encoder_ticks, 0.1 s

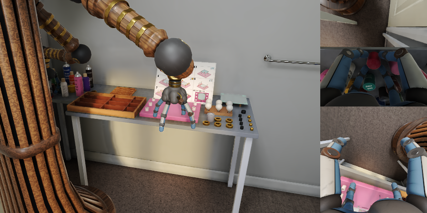R joints 98 67 -122 120 53 -77 -57, 409 -458 96, 0 0 -100, 0 100 0, 195, tips 0 -110 179, 109 0 179, 0 109 179, -109 0 179. L joints -31 44 115 110 -39 -89 -115, 384 529 36, 0 0 -100, -91 42 0, 50, tips 0 34 179, 34 0 179, 0 -36 179, -35 0 179. Torso joints 499. Base. Camera -559 -1001 653, 77 50 -40, 55 -84 2
3168,2805,656,3411,2648,1174,1396,195,0,-110,179,109,0,179,0,109,179,-109,0,179,1695,2548,3351,3298,1607,1039,743,50,0,34,179,34,0,179,0,-36,179,-35,0,179,499,0,0,2048

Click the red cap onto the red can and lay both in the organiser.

3168,2805,656,3411,2648,1174,1396,195,0,-110,179,109,0,179,0,109,179,-109,0,179,1694,2548,3351,3298,1607,1039,742,41,0,29,179,29,0,179,0,-32,179,-32,0,179,499,0,0,2048
